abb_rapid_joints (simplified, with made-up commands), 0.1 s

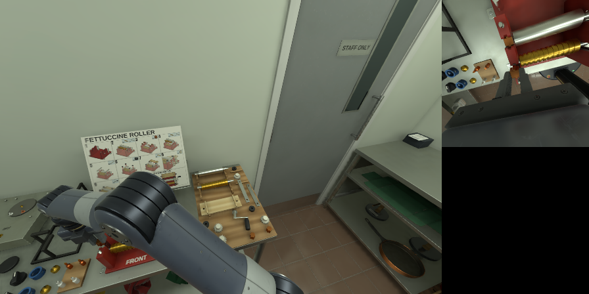R joints -56 53 55 0 72 55, 383 485 151, 0 0 -100, 1 -100 0, 19. Torso joints 568. Base. Camera 26 134 748, 78 -20 -59, -25 -97 0
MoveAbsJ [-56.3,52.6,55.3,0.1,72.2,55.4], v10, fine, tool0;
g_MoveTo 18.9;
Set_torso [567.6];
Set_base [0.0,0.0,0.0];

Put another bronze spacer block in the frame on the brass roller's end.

MoveAbsJ [-56.2,52.4,55.6,0.1,72.2,55.4], v20, fine, tool0;
g_MoveTo 9.1;
Set_base [0.1,0.1,0.0];
